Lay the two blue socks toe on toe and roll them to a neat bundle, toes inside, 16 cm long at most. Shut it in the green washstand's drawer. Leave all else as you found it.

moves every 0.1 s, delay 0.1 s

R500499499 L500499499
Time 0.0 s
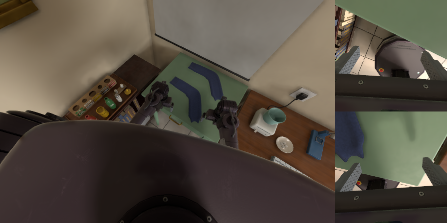C567 R565677303500600500597500475110e553621213 L489678327500600500597500475110e445621248 E515566

E491490
E471468
E450444
E442435
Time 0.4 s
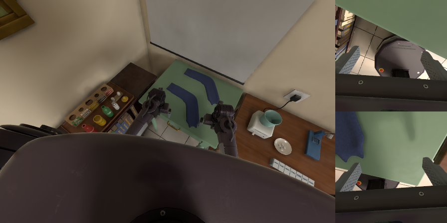C563 R560678306500600500598500481110e554622215 L483679325500600500598500481110e444623243 E511562

E455449
hold
hold
hold
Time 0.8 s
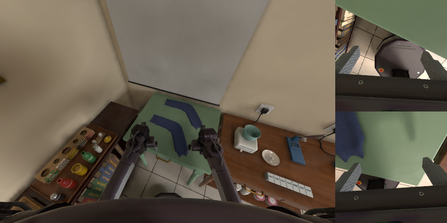C551 R545683312500600500600500499110e556627222 L466684317500600500600500499110e442628230 E500550

hold
hold
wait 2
B503503495
B511509485
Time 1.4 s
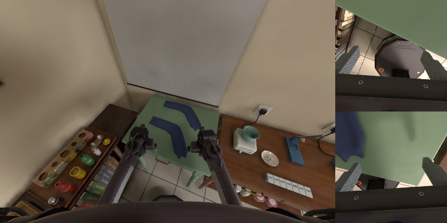C551 R544683312500600500600500500110e556627222 L465684317500600500600500500110e442628230 E500550

R499500500 B521517472
B530524459
B538530449
L498501501 B545534441
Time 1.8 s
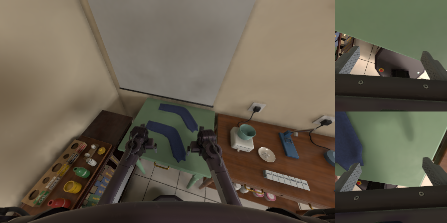C551 R544683313500600500600500500110e556628223 L465684318500600500600500500110e443628228 E500550

B548537436
B549538434
B548536436
B545534440
